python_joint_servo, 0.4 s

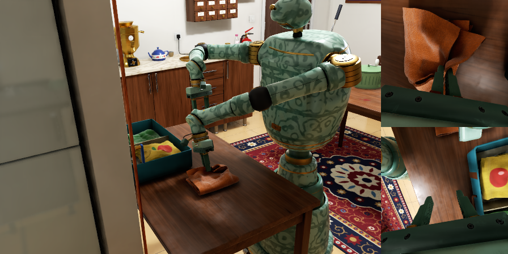R joints 94 64 -91 124 120 -95 -1, 392 -239 992, 0 16 -99, 100 0 0, 50. L joints 81 -21 -119 36 121 -101 90, 488 -32 821, -1 36 -93, -5 -93 -36, 6. Torso joints 342. Base. Camera 1090 1031 1520, -41 -83 -38, -88 47 -5
right.servo_j([1.635, 1.112, -1.591, 2.169, 2.098, -1.662, -0.019])
right.gripper.move(0.050)
left.servo_j([1.417, -0.374, -2.069, 0.632, 2.104, -1.760, 1.576])
left.gripper.move(0.006)
torso.move(0.342)
base.move(0.000, 0.000, 0.000)

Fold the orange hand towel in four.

left.servo_j([1.379, -0.415, -2.073, 0.536, 2.094, -1.768, 1.536])
left.gripper.move(0.005)
